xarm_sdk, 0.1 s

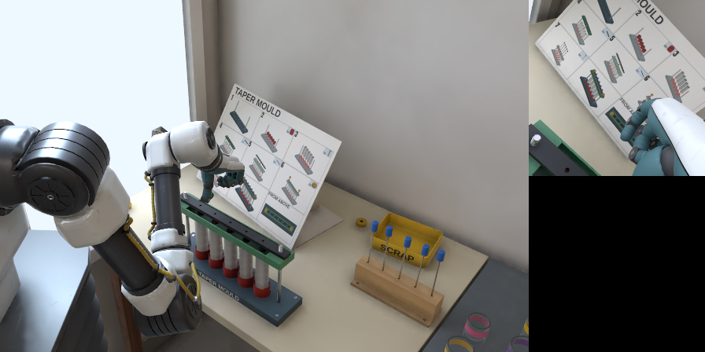R 431 -333 984, 1 3 -100, 89 -47 0, 26, tips 16 18 106, 16 76 108, 6 43 74, -10 41 65, -21 39 59. Base. Camera -586 -458 1729, 83 2 -56, 3 -100 1
arm.set_servo_cartesian([430.7, -332.7, 984.3, -179.8, -1.9, 62.3])
arm.set_gripper_position(234)
arm.move_thumb(15.8, 18.2, 106.5)
arm.move_index(16.2, 75.7, 107.6)
arm.move_middle(6.2, 43.5, 74.0)
arm.move_ring(-9.6, 40.5, 65.0)
arm.move_little(-21.4, 39.4, 59.4)
base.move(0.0, 0.0, 0.0)

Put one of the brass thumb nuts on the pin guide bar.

arm.set_servo_cartesian([444.3, -324.6, 988.6, -180.1, -1.9, 63.8])
arm.set_gripper_position(235)
arm.move_thumb(15.7, 18.0, 106.4)
arm.move_index(15.9, 75.7, 107.5)
arm.move_middle(6.2, 43.9, 74.3)
arm.move_ring(-9.6, 40.6, 65.8)
arm.move_little(-20.7, 38.9, 59.5)
base.move(-0.1, -0.1, 0.0)
